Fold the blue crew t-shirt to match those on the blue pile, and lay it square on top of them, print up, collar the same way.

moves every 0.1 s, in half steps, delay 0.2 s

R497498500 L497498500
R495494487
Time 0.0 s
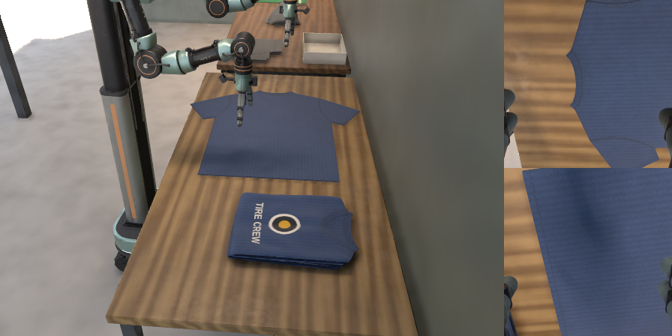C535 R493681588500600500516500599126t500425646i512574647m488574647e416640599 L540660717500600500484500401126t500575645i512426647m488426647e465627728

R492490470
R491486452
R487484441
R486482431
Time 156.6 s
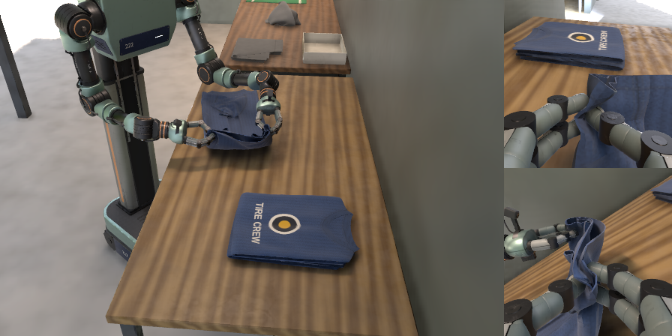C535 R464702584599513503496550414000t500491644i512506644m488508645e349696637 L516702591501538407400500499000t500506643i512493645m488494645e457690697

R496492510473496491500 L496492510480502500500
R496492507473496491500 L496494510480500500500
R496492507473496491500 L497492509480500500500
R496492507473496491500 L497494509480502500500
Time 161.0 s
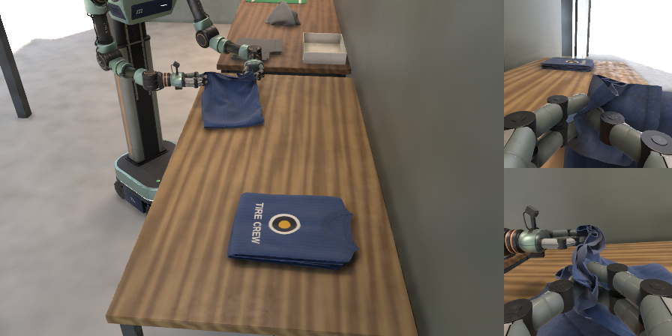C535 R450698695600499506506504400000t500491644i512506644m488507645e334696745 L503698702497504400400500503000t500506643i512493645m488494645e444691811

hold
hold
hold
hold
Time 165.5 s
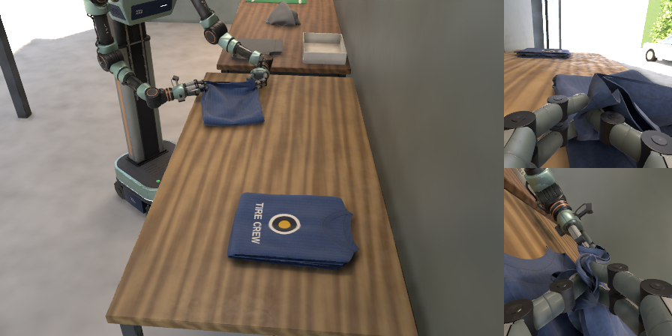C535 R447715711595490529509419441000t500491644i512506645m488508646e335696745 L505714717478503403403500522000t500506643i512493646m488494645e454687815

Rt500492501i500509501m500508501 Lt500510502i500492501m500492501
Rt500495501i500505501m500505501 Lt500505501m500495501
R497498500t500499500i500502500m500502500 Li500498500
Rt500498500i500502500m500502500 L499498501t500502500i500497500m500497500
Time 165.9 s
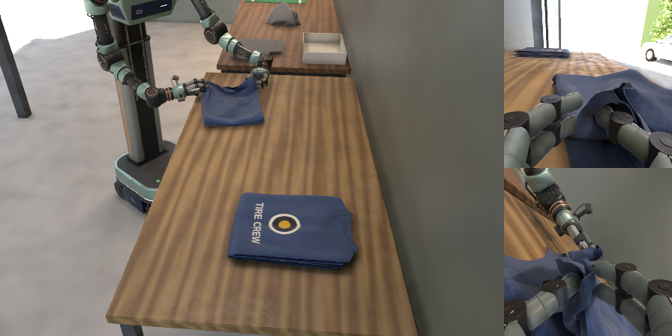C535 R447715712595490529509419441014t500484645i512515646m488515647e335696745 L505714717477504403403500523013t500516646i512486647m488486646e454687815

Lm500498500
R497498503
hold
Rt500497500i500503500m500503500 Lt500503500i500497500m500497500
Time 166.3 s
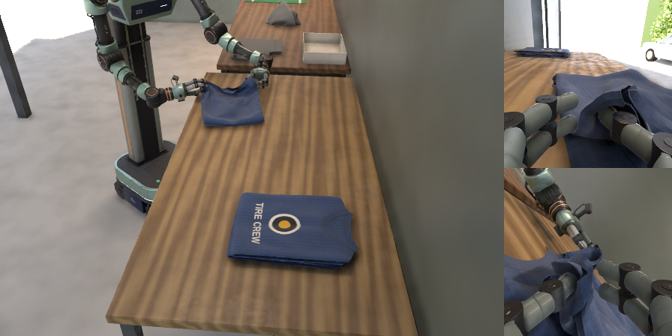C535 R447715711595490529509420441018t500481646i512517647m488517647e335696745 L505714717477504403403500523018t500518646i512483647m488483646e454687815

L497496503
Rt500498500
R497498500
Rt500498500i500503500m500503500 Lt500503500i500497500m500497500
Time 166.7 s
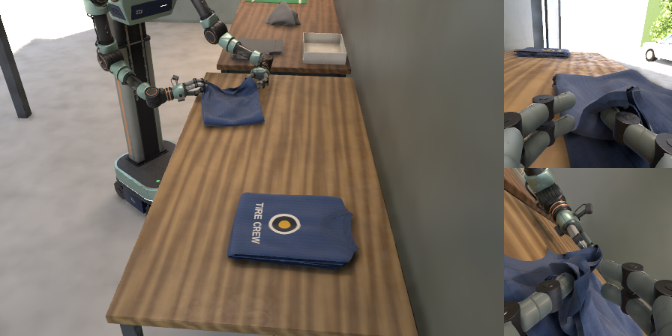C535 R447715712595490529509420441023t500479646i512519647m488519647e335696745 L505714718477504403403500523023t500521646i512480647m488481647e454687815

L499498501
Rt500497500i500504500m500504500 Lt500503500i500497500m500496500
R496498502t500496500i500503500m500503500 L499498504t500503500i500497500m500497500
Ri500503500m500503500 L499498504t500503500i500497500m500497500
R493496502503502500500 L499496507501500499500
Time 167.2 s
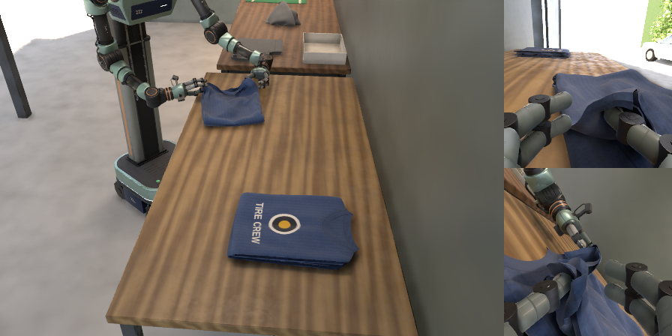C535 R447715712595490529509420441030t500476646i512523647m488523647e335696745 L505714718477504403403500523030t500524646i512477647m488477647e454687816

R490496502506504503500t500498500i500502500m500502500 L499496510t500502500i500498500m500498500
R486496503509508503500t500499500 L500494514504500498500
R483494503509508503500t500499500 L500494517
R477492503509508503500i500501500m500501500 L499494521504500498500i500499500m500499500
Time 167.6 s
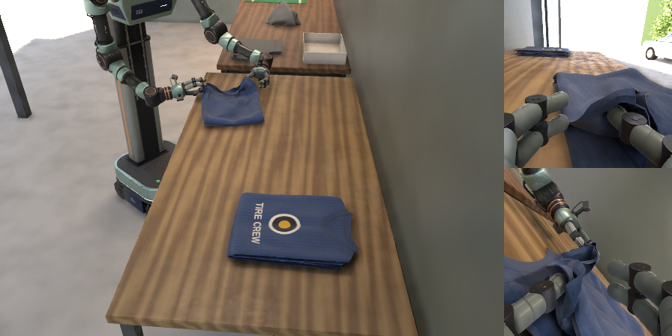C535 R445714712596490526508422438036t500473646i512526647m488526647e333695748 L505714720477505403403500523036t500527646i512474647m488474647e454687818

R476492502509508503500t500499500i500501500m500501500 L499494524504500498500t500501500i500499500m500499500
R472492503509508503500 L501492525504500498500
R472492503509508503500t500499500i500501500m500501500 L503492528t500502500i500499500m500499500
R470490505507506501500t500499500i500501500 L502492530503500500500i500499500m500499500
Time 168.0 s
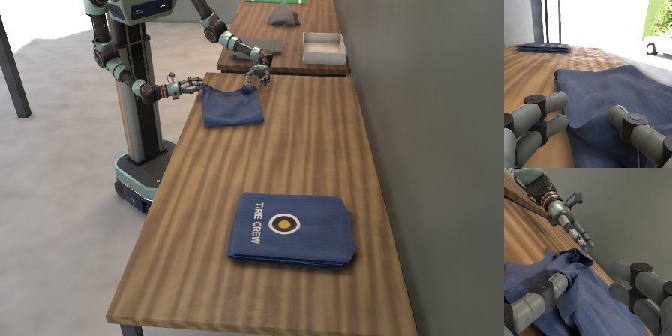C535 R440713712598491520507426433038t500472646i512527647m488527647e328694752 L505713725478508403403500523038t500528646i512473647m488473647e454687823

R472492503507506501500 L501492528504500498500
R480494500504504501500 L499496518
R492496500501502501500
hold
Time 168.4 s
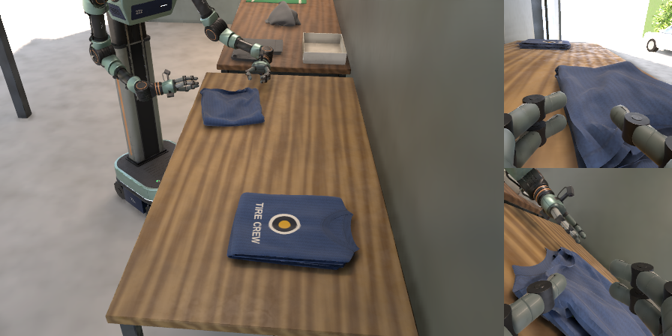C535 R436712713598492515505429430039t500471646i512527647m488527647e323692755 L506712730478511403403500522040t500529646i512473647m488472647e454687827

hold
hold
L499496501
hold
Rt500499500i500501500m500501500 Li500499500m500499500
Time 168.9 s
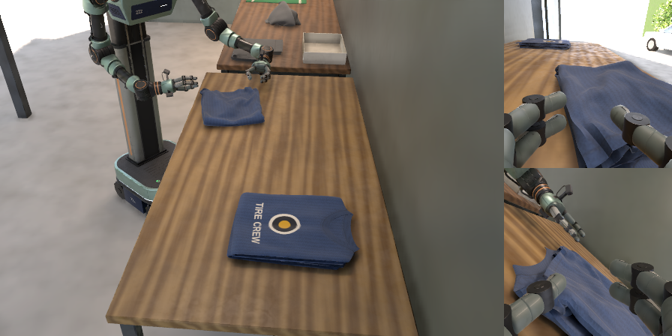C535 R435712713599492515505429430039t500471646i512528647m488527647e322692756 L506712730478511403403500522040t500529646i512472647m488472647e454687828

R496494496503502503500 L497488497503506497500
R496486490507504504500 L497478494505514491500
R494482486510506507500 L497470492508518486500
R494480486509506508500t500499500i500501500m500501500 L496470490510518487500t500501500i500499500m500499500
R493482487509506508500 L494470489510518487500
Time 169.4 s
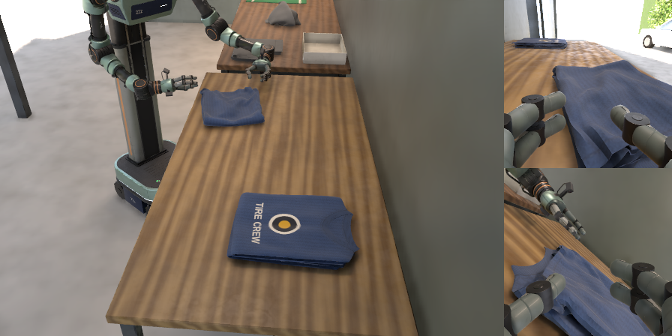C535 R435711712599493513505431428041t500470646i512528647m488528647e322692756 L506710729474513404404502527041t500529646i512472647m488472647e455686827

R490482487510506507500 L493472487510518487500
R490484487510508507500 L493474485510518487500
R491484486510508507500t500499500i500501500m500501500 L491476483510518487500t500501500i500499500m500499500
R491486486510506507500 L491478483510520487500
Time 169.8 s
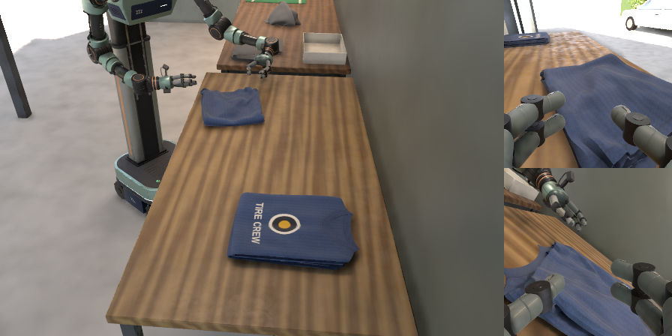C535 R434707709600499509506436423042t500470646i512529647m488529647e320691757 L505705727463523410409509539042t500530646i512471647m488471647e460684823

R491488486510506507500t500499500i500502500m500502500 L491480483510520487500t500501500i500498500m500499500
R491490489510508510500i500501500 L488482480508520486500i500499500m500499500
R491488489510508510500t500499500i500502500 L487484479510522484500t500502500i500498500m500498500
R490490490511506508500i500501500 L484484479512522484500
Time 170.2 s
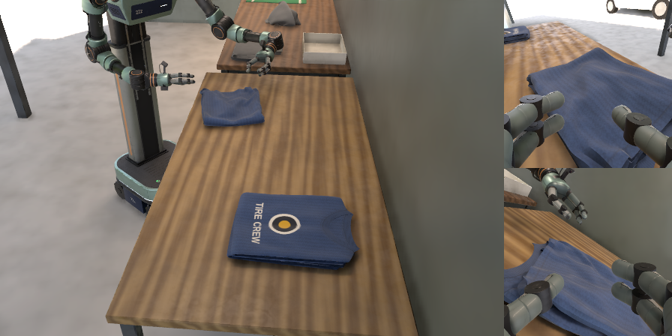C535 R433704705600504503505443418044t500469646i512530647m488530647e317690758 L503701723453533418417515554044t500531646i512470647m488470647e465680814

R487492488513508510500t500498500i500502500m500502500 L484482476512522484500
R487492488513508510500i500501500 L481486474511522483500m500499500
R486490489510508510500t500498500i500501500 L478486471511524483500t500501500i500499500m500499500
R486492489510508510500 L475486471512524484500m500499500
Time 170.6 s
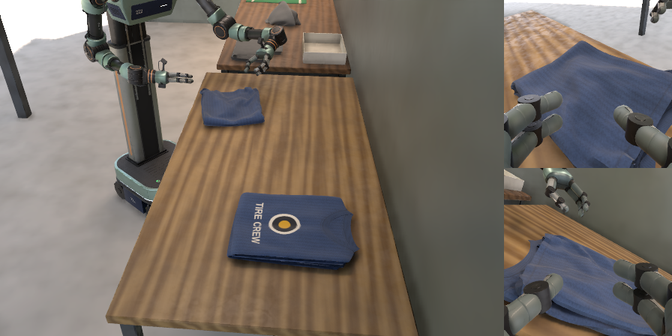C535 R431703703599512499505451413047t500468646i512532647m488531647e315690759 L500698719445545429428518567047t500533646i512469647m488469647e467676804

R486492489511508508500i500502500m500501500 L474486469512522484500t500502500i500498500m500498500
R487492490513508510500t500499500 L474490469511522483500
R487492490513508510500t500499500m500502500 L472490468511522483500m500498500
R487492490511508508500 L472490468511522483500
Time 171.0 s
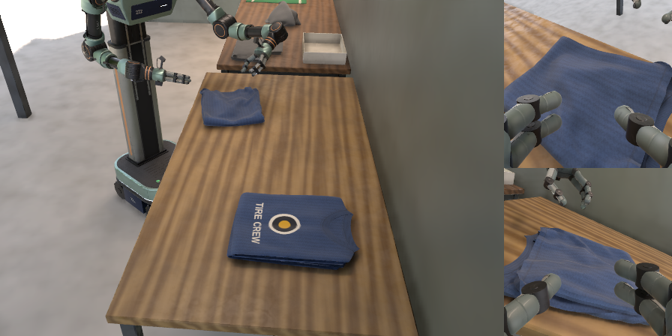C535 R429702700598518495503457410049t500466646i512532647m488532647e314689758 L496697714441555441441520578048t500533646i512468647m488468647e467673795

R486494492510508510500t500499500i500501500 L472492468512524484500t500501500i500499500
R486494492512508511500t500499500 L471494469512524484500
R489494492513506510500t500498500i500501500m500501500 L470496471511522483500t500501500i500498500m500499500
R490494493513506510500 L470498471511522483500t500501500i500499500
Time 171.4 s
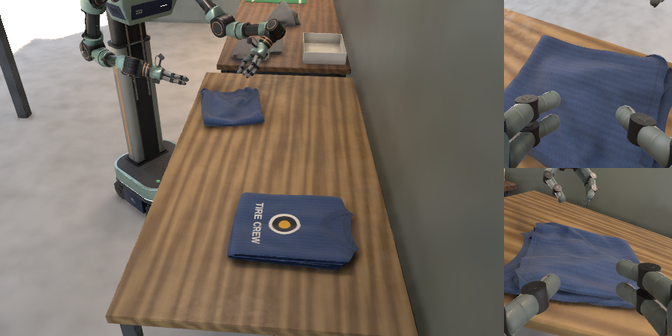C535 R426701698596526491500466406051t500465646i512534647m488534647e311689758 L490695706439568458459518589051t500535646i512467647m488466647e465666781

R489494492511508508500i500501500m500501500 L468498470511522483500t500501500i500499500m500499500
R487494493512508511500 L465498470511524483500m500499500
R489494495512508511500t500499500i500501500m500501500 L464500471512524484500t500501500i500499500m500499500
R489494495513508510500i500501500 L463502470512524484500
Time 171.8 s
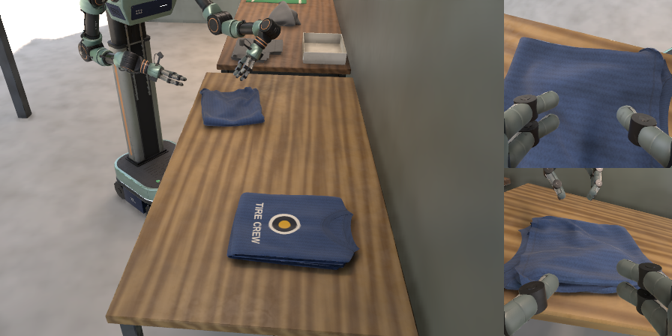C535 R424700696593534489497475403053t500464646i512534647m488534647e310689756 L484696700443578474476515596053t500536646i512466647m488466647e462660770

R489494495511508508500i500502500m500501500 L463504470511522483500t500501500i500499500m500499500
R489494495512508511500m500501500 L461504468511522483500t500501500i500499500m500499500
R489494495512508511500t500499500m500502500 L460504467511522483500t500501500i500499500
R490494496513508510500m500501500 L458506468511522483500t500501500i500499500m500499500
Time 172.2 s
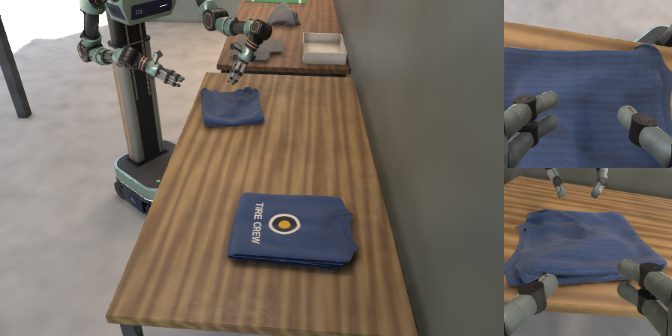C535 R422700695590541487494482402055t500463646i512535647m488535647e310689755 L478697695448584488492509599054t500536646i512465647m488465647e458654763

R490496496511508508500 L458508471511522483500
R494496497507506507500 L468504481507516487500
R497498500 L487500493503508494500
hold
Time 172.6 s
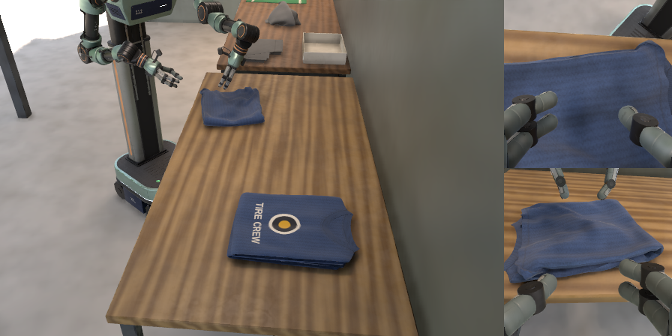C535 R419699693586548486489490401056t500463646i512536647m488536647e311690753 L470699688457590503509501600056t500537646i512464647m488464647e453643754

hold
hold
hold
L497498506
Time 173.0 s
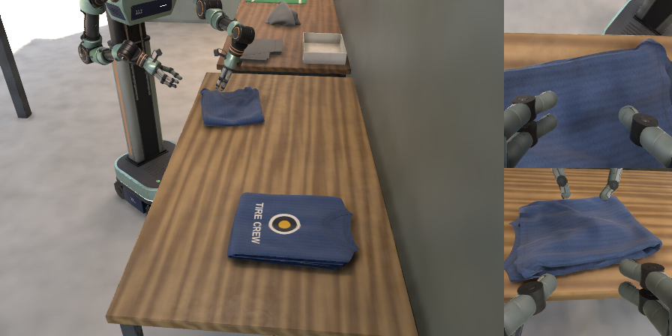C535 R419699693585550485488491401056t500463646i512536647m488536647e312690753 L469699687460591506513499599056t500537646i512464647m488464647e453639752

L499498507
hold
hold
hold
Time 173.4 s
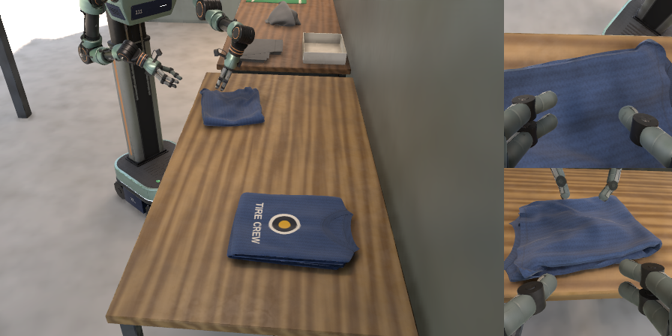C535 R419699693586550485488491401056t500463646i512536647m488536647e312690753 L469699687460591506512499599056t500537646i512464647m488464647e452640753

B502498501
B508490506
B519479514
B529468521
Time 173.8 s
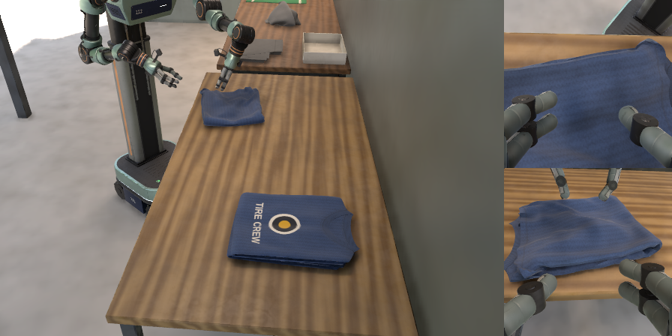C535 R419699693586550485488491401056t500463646i512536647m488536647e312690752 L469699687460591506512499599056t500537646i512464647m488464647e452641753

B536461525
B538458527
B535461525
B528469520
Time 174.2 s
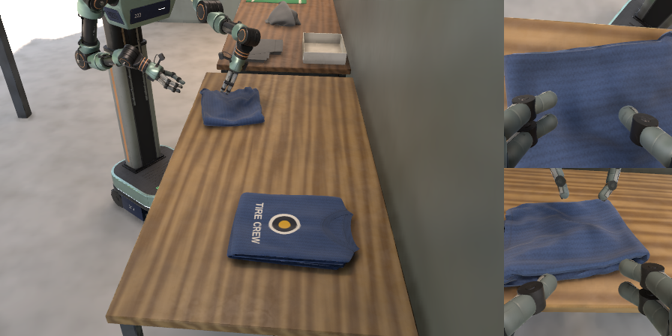C535 R426699675586550492495491400056t500463646i512536647m488536647e315690727 L476699673459591503505499600056t500537646i512464647m488464647e455640738

B518480514
B508492507
B511494507
B523489515
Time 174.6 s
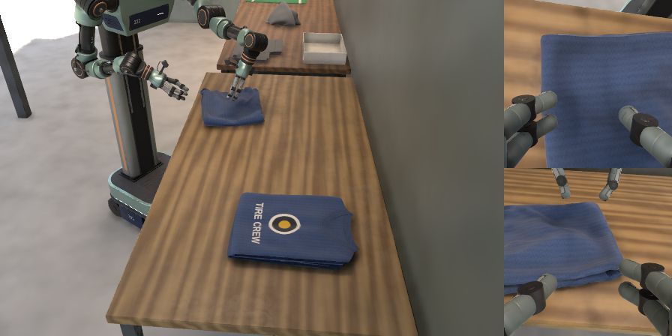C535 R431699665587550496500492400056t500463646i512536647m488536647e317690713 L481699665459591501501499600056t500537646i512464647m488464647e457641729

B537481524
B546476529
B548475530
B544477528
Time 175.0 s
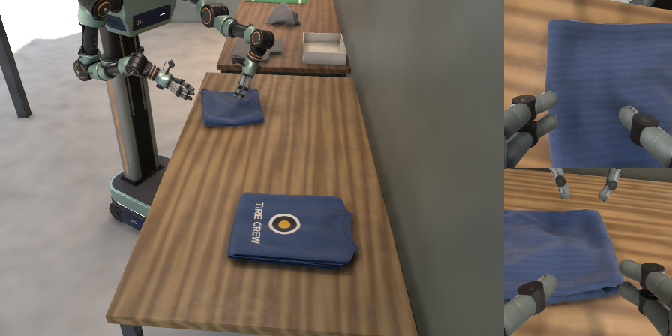C535 R443699657587550500506491401056t500463646i512536647m488536647e327690697 L492699661460591498495499600056t500537646i512464647m488464647e465640722

B534482522
B517491512
hold
hold
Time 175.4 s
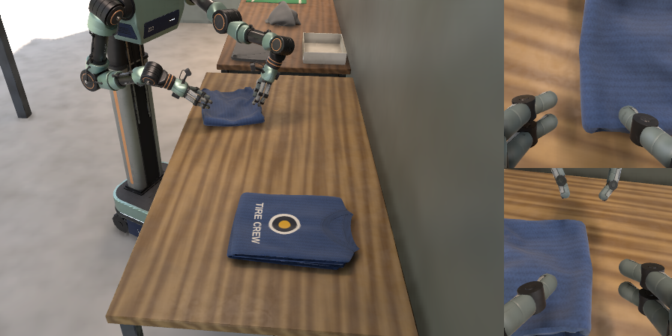C535 R457700647586550506512492401056t500463646i512536647m488536647e336690682 L506700653459591497489499599056t500537646i512464647m488464647e473641714

hold
hold
hold
hold
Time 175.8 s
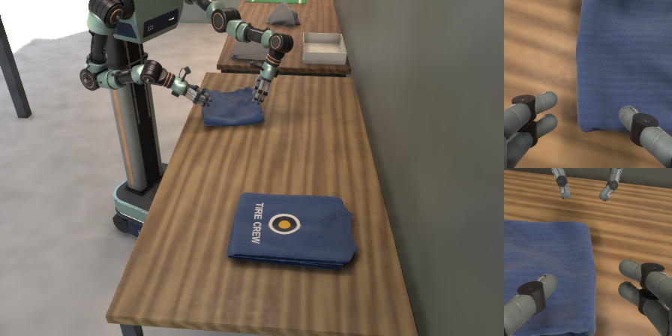C535 R455699649587549506512491401056t500463646i512536647m488536647e337690681 L505698655460591496489499599056t500537646i512464647m488464647e474641714

hold
hold
hold
hold
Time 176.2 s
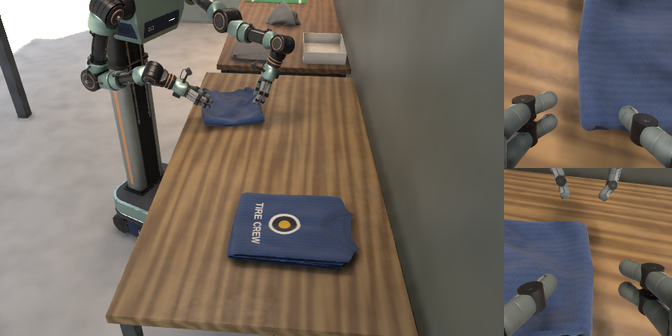C535 R456699648587550506512491401056t500463646i512536647m488536647e337690681 L506699654460591496489499599056t500537646i512464647m488464647e474641714

R500500500 L499500501
R500510500e501512499 L499510501e503508500
R499526501e503530500 L499526504e501528501
R497542503e501542501 L497542506e501540501
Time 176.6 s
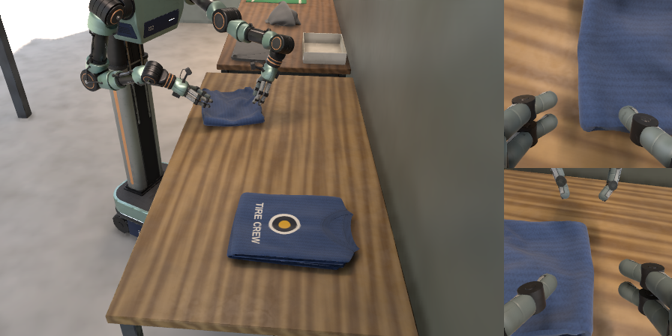C535 R456699648587550506512491401056t500463646i512536647m488536647e337690681 L506699654460591496489499599056t500537646i512464647m488464647e474640714

R500548503e501544501 L499548504e503538500
R500550503e500544500 L499548501e503536500
R499538501e501544499 L499536501e501540499
R497524503e503538497 L497522503e500538500
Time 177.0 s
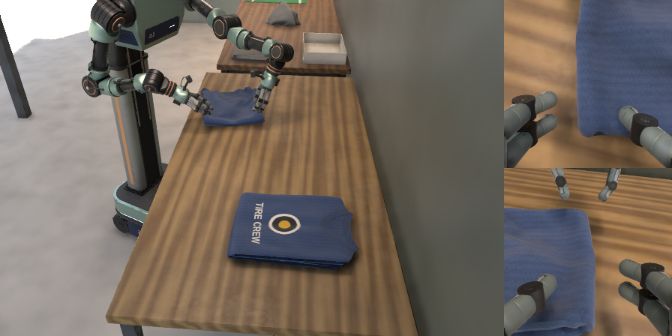C535 R456708648587550506512491401056t500463646i512536647m488536647e337697681 L506709654459591496489499599056t500537646i512464647m488464647e474647714

hold
hold
R499498501
hold
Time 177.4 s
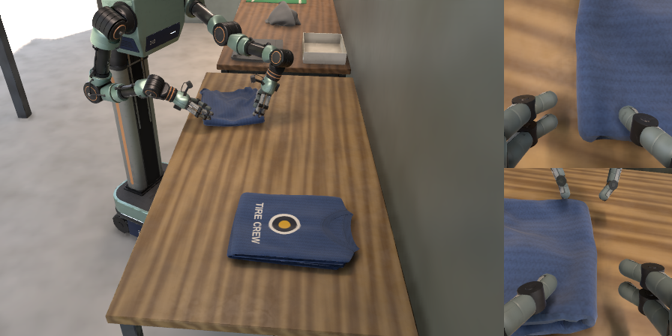C535 R456713648587550506512491401056t500463646i512536647m488536647e337704681 L506713654460591496489499599056t500537646i512464647m488464647e474655714

hold
R500506503500498500500 L497506503
R500512503 L497512506499500499500
R500516503500498500500 L497516506
R500518503501496499500 L497516506500498497500
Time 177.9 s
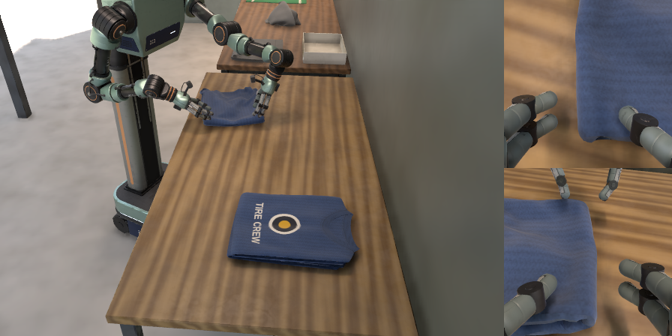C535 R456713648587550506512491401056t500463646i512536647m488536647e337704680 L506713654460591496489499599056t500537646i512464647m488464647e474654714

R502516504 L497516506500498497500
R502516504500496500500 L497516506
R502516504 L497516506499500499500
R500516503499496499500 L499516507
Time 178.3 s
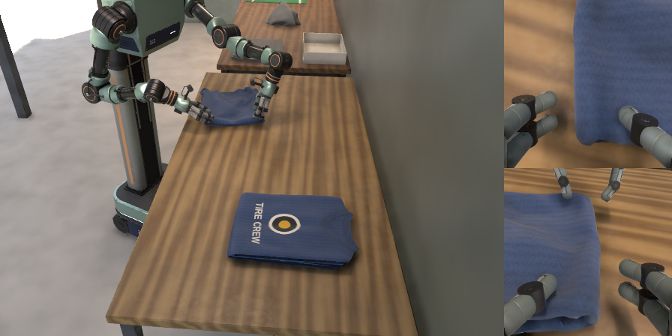C535 R457717648587549509515492401056t500463646i512536647m488536647e337704679 L505718655461592495488500599056t500537646i512464647m488464647e473659715

R500516503 L497516506500500497500
R500516503501496499500t500501500i500499500m500499500 L499514504498498496500t500499500m500501500
R502518504 L496516504
R502514504500498500500 L497516506
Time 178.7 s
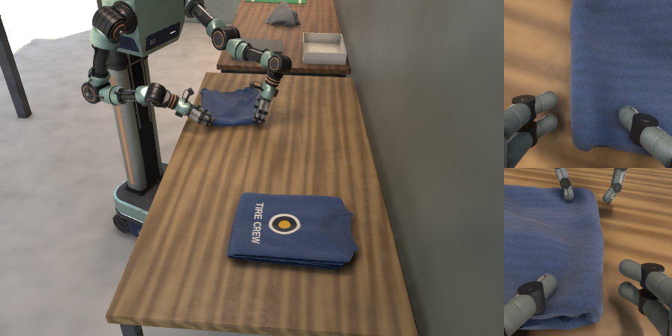C535 R457721649587549511517491402056t500463646i512536647m488536647e336704678 L506721656462592495488500599056t500537646i512464647m488464647e472660715

R500508506500498500500
R500502503
hold
hold
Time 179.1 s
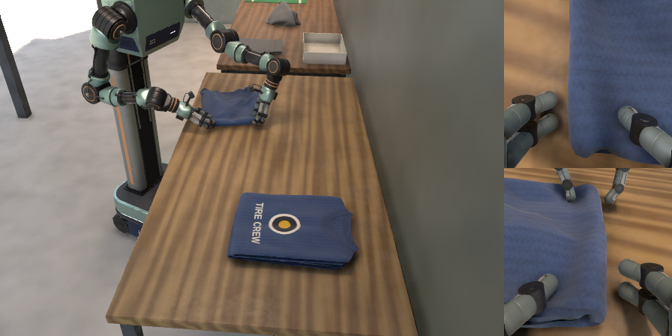C535 R457724650587548513519492402055t500463646i512536647m488535647e336704678 L505724656463593494487501599055t500536646i512464647m488465647e471663716

hold
R499502501499500499500 L497504503499500499500
R499506501 L499508501t500501500
R497508503 L499508501
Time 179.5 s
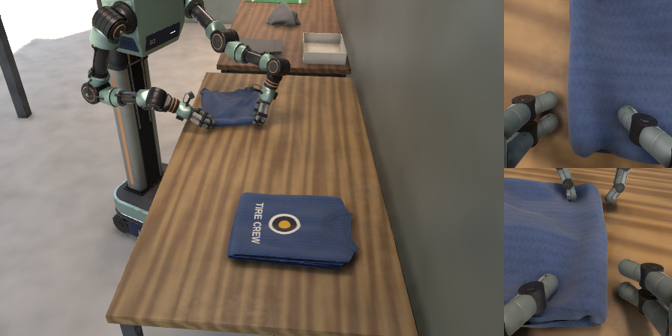C535 R457724649587548513519492402055t500463646i512536647m488535647e336704678 L505724656463593494487501599055t500536646i512464647m488465647e471663716

R497506503 L499504501
hold
Rt500499500
hold
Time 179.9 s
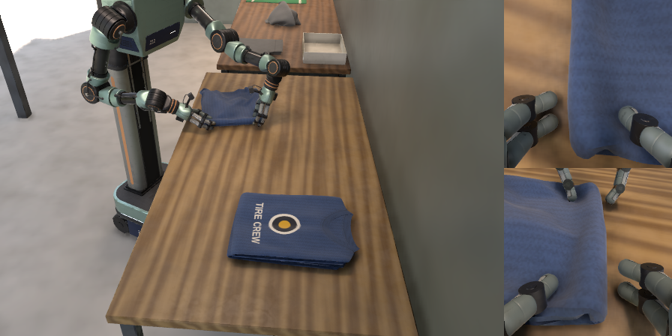C535 R457725649587548513519492402054t500464645i512536647m488535647e336704678 L505725656463593494487501599055t500537645i512464647m488465647e471663716

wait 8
Rt500501500i500498500m500498500 L499502504t500499500i500501500m500501500
R499500504t500505499i500496499m500496499 L497502506t500495499i500504499m500504499
R499500507t500501500i500499500m500498500 L497502509t500498500i500502500m500501500
R499500507t500509499i500493499m500493499 L499502507499500501500t500491499i500508499m500507499
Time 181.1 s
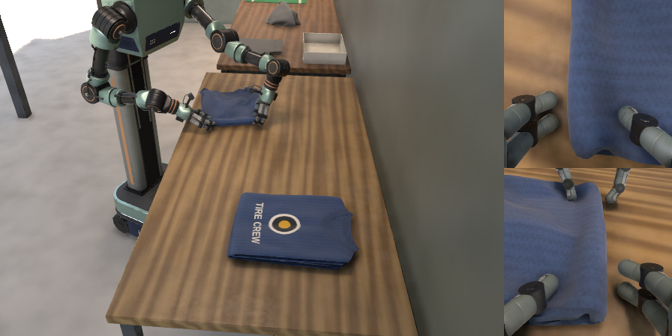C535 R457725650587548513519492402052t500465645i512534647m488534647e336704678 L505725656463593494487501599053t500535645i512465647m488466646e471664716

R497500506t500502500i500497500m500497500 L499502507t500498500i500503500m500503500
R497500506t500506499i500495499m500495499 L497502506t500494499i500505499m500505499
R499500504t500514497i500489498m500489498 L497502506499500501500t500485497i500511498m500511498
R499500504t500501500i500500501m500500501 L497502506t500476492i500519495m500519495
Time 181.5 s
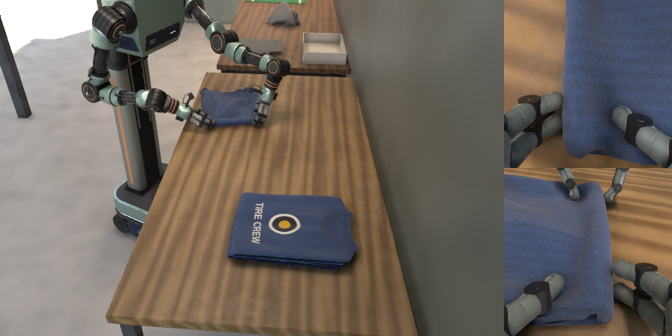C535 R457725651587548513519492402043t500469645i512530646m488530646e336703680 L505725657463593494487501599044t500531645i512470646m488470646e471665717

R499500504t500509498i500492499m500492499 L497500506t500473490i500522494m500522494
R497500506t500517494i500485496m500485496 L497500506499500501500t500481493m500516496
R499500507t500520493i500482495m500482495 Lt500493499i500508499m500508499
R499498507t500515495 L499498507t500498502i500503501m500504501
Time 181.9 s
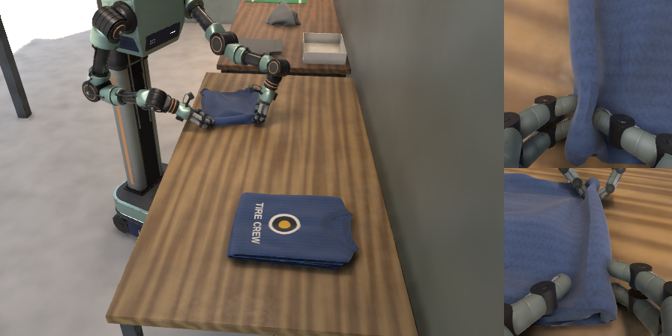C535 R457726651587548513519492402029t500478643i512524646m488523646e336703681 L505725658462592494487501599005t500509638i512487642m488486642e470666717

R497498506t500505500i500495500m500493499 L499498507t500502502i500500501m500501501
R497500506t500502501i500497500m500496500 L497500509t500507504i500496502m500497502
R497500506t500499502i500499501m500499501 L499500507500500503500t500511504i500493502m500493502
R497500506t500495503i500503501m500502501 L499500507t500509504i500495502m500495502
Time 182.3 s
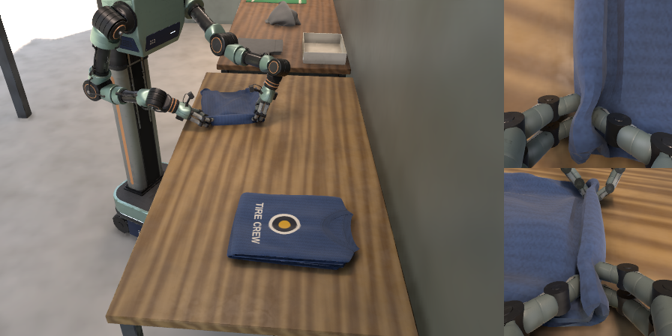C535 R456726652587548513519492402007t500490641i512513644m488513644e336703684 L505725659462592493487502599007t500511641i512486644m488486645e470667718

R499498507t500492504i500505502m500505502 L499500507t500508504i500497502
R499498507t500494503i500504502m500503501 L497500509t500503502i500501501m500501500
R499500507 L497500509t500496499i500505499m500505499
R499500507t500503499i500498499m500497499 L497502509499500501500t500487495i500512496m500512496
